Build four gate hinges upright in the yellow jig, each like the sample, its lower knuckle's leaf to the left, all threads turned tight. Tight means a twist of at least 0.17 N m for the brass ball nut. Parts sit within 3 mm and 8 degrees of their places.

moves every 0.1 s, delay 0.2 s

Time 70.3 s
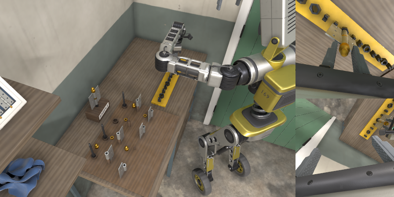C549 R603653539500600500408500460110e668616513 L541735532500600500516500401030e518681464

L500499501500441500500
L500500500500441500500
L500500500500441500500
L500500500500440500500
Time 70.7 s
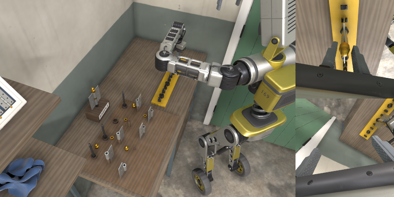C549 R603653539500600500408500460110e668616513 L541735533500600500587500450030e518681464

L500500500500440501500
L500500500500441501500e500497501
L500500500500441500500
L500500500500441500500
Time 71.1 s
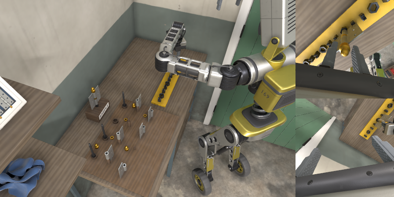C549 R603653539500600500408500460110e668616513 L541735533500600500593500536030e518681464

L500500500500440500500
L500500500500440500500
L500500500500441500500
L500500500500441500500
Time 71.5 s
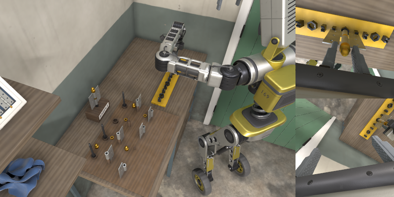C549 R603653539500600500408500460110e668616513 L541735533500600500531500595030e518681464

L500500500500441500500e500496501
L500500500500442500500
L500500500500460500500
L500501500500484500500
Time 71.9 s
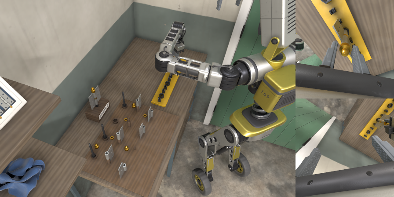C549 R603653538500600500408500460110e668616512 L541735532500600500446500584030e518681464

L500500500500497500500
hold
L500500500500500500469
hold
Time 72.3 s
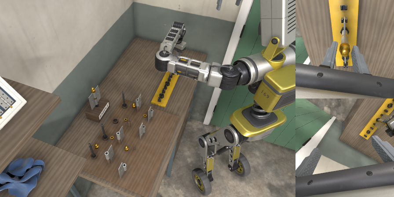C549 R603653539500600500408500460110e668616513 L541735533500600500420500560030e518681464

hold
hold
L500500500500502500500
L500500500500520500500
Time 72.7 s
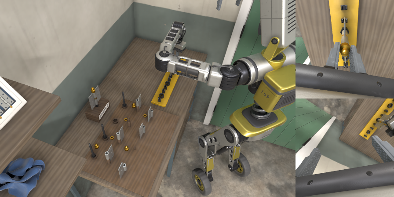C549 R603653539500600500408500460110e668616513 L541735533500600500420500560021e518681464

L500500500500543500500
L500500500500556500500
L500500500500559500500
L500500500500560500500
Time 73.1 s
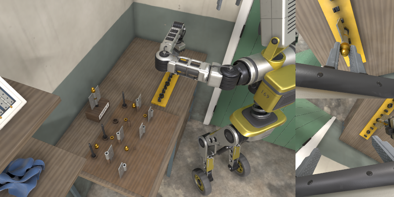C549 R603653539500600500408500460110e668616513 L541735533500600500451500587021e518681464

L500500500500560500500
L500500500500560500500
L500500500500559500500e500497501
L500500500500559500500
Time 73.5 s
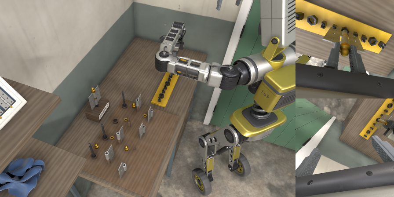C549 R603653539500600500408500460110e668616513 L541735533500600500547500588021e518681464

L500500500500560500500
L500500499500560500500
L500500499500559500500
L500500500499559500500
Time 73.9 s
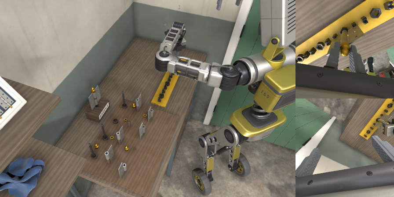C549 R603653539500600500408500460110e668616513 L541735533500600500598500519021e518681464

L500500500499560500500
L500500500500560500500e500497501
L500500499500559500500
L500500500500559500500
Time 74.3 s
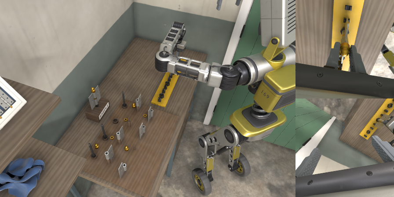C549 R603653539500600500408500460110e668616512 L541735533500600500583500445021e518681464

L500500500499560500500
L500500500499560500500
L500500499500559500500
L500500499500559500500
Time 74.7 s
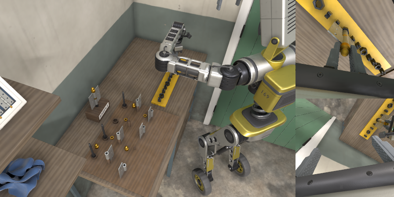C549 R603653539500600500408500460110e668616512 L541735533500600500510500400021e518681464

L500500500499560500500e500498500
L500500500499560500500
L500500500500559500500
L500500500500559500500
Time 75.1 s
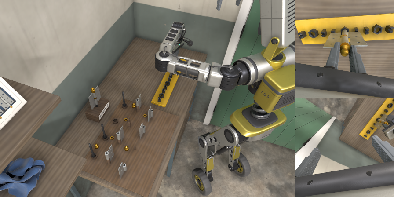C549 R603653539500600500408500460110e668616512 L541735533500600500429500430021e518681464

L500500500500558501500
L500500500500540501500
L500500500500516500500
L500500500500503500500
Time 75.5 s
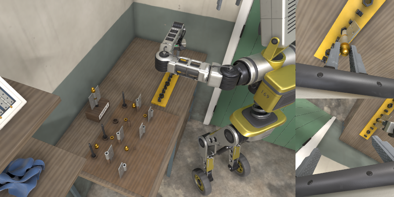C549 R603653539500600500408500460110e668616513 L541735533500600500400500506021e518681464

hold
L500500500500500500510
hold
hold
hold
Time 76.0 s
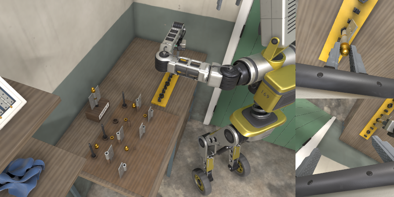C549 R603653539500600500408500460110e668616513 L541735533500600500401500513023e518681464

L500500500500499500500
L500500500500480500500e500496501
L500500500500457500500
L500500500500444500500
L500500500500441500500
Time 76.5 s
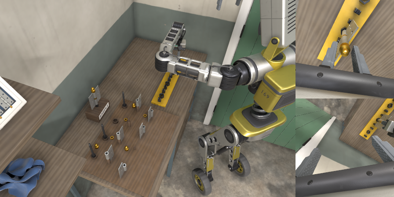C549 R603653539500600500408500460110e668616513 L541735533500600500400500501031e518681464

L500500500500440500500
L500501500500440500500
L500501500500441500500
L500500500500441500500e500497501
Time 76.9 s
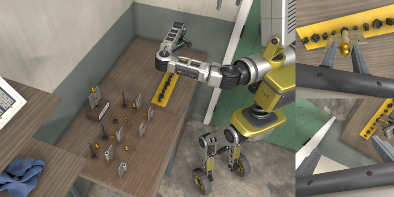C549 R603653539500600500408500460110e668616513 L541735533500600500434500425031e518681464

L500499500500441500500
L500499500500441500500
L500500500500440500500
L500501500500440500500
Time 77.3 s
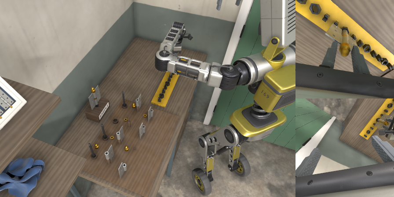C549 R603653539500600500408500460110e668616513 L541735533500600500516500401031e518680464

L500500500500441500500
L500500500500441500500
L500500500500441500500e499498498
L500500500500440500500
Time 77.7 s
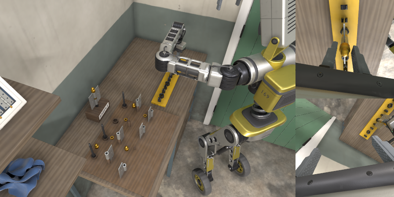C549 R603653539500600500408500460110e668616513 L541735533500600500587500450031e518681464

L500499500500440500500
L500500500500441500500
L500501500500441501500
L500500500500441501500
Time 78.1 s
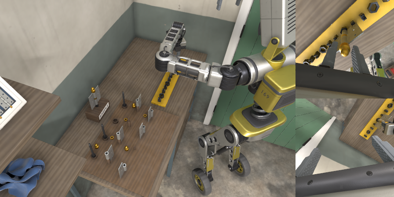C549 R603653539500600500408500460110e668616512 L541735533501600500593500536031e518681464

L500500500500441500500e500497501
L500500500500440500500
L500500500500440500500
L500500500500441500500
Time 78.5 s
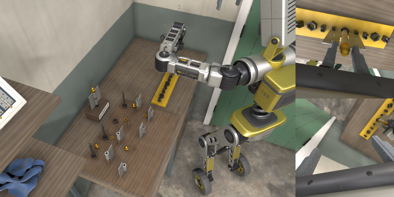C549 R603653539500600500408500460110e668616512 L541735533500600500532500595031e518681464

L500500500500441500500
L500500500500442500500
L500500500500460500500
L500500500500484500500
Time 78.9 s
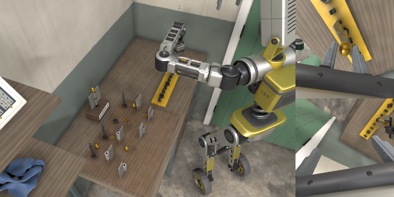C549 R603653539500600500408500460110e668616512 L541735533500600500447500585031e518681464

hold
hold
L500500500500500500469
hold
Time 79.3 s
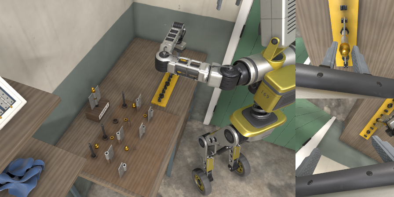C549 R603653539500600500408500460110e668616512 L541735533500600500420500561031e518682464

hold
hold
L500500500500509500500
L500500500500532500500
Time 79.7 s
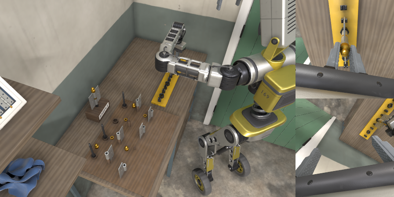C549 R603653539500600500408500460110e668616512 L541735533500600500420500560020e518682464

L500500500500551500500e500496501
L500500500500558500500
L500500500500559500500
L500500499500560500500
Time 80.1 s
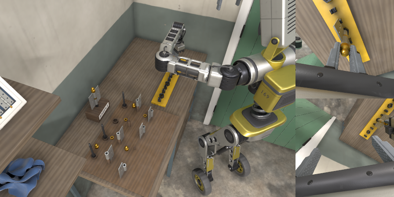C549 R603653539500600500408500460110e668616512 L541735533500600500462500592020e518681464

L500500499500560500500
L500500500499559500500
L500500500499559500500
L500500499500560500500
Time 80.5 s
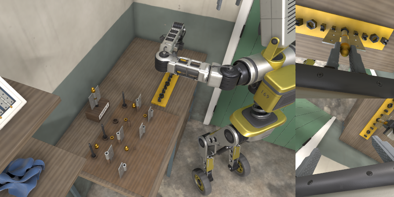C549 R603653539500600500408500460110e668616512 L541735533500600501548500588020e518681464

L500500499500560500500
L500500500499559500500e500497500
L500500500499559500500
L500500500500559500500
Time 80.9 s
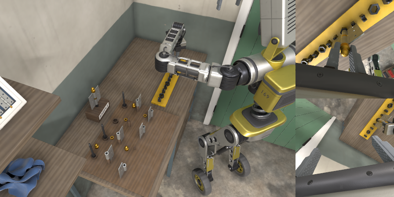C549 R603653539500600500408500460110e668616512 L541735533500600500598500519020e518682464

L500500500500560500500
L500500500500560500500
L500500500500559500500
L500500500500559500500e499497498
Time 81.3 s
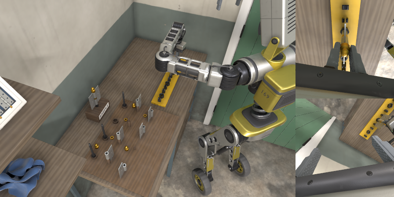C549 R603653539500600500408500460110e668616513 L541735533500600500577500436020e518681464

L500500500500560500500
L500500500500560500500
L500500500500559500500
L500500500500559500500
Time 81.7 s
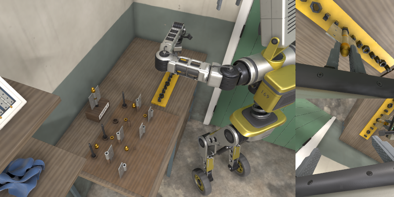C549 R604653539500600500408500460110e668616513 L541735533500600500498500400020e518681464

L500500500500559500500
L500500500500560500500
L500500500499560500500
L500500500499559500500e500498500
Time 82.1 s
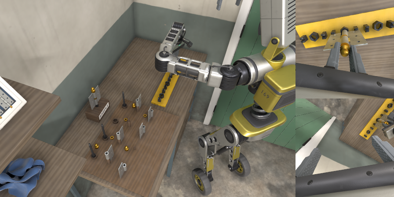C549 R603653539500600500408500460110e668616513 L541735533500600500422500438020e518681464

L500500500500550500500
L500500500500528500500
hold
hold
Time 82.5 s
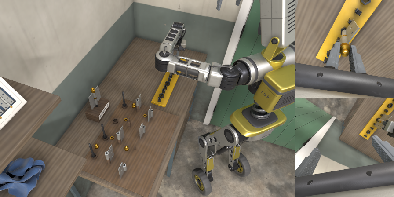C549 R603653538500600500408500460110e668616513 L541735533500600500401500510020e518681464

L500500500500500500511
hold
hold
hold
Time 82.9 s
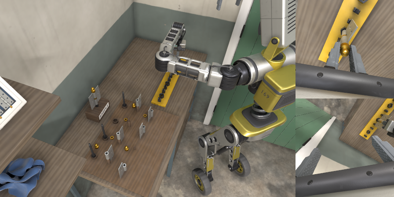C549 R603653539500600500408500460110e668616513 L541735533500600500401500513031e518681464

L500500499500498500500
L500500500500481500500
L500500500500460500500
L500500500500448500500
L500500500500445500500e500497501
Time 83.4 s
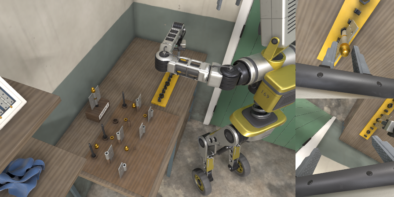C549 R603653538500600500408500460110e668616513 L541735532500600500400500502031e518681464

L500500500500444500500
L500500500500444500500
L500500500500445500500
L500500500500445500500
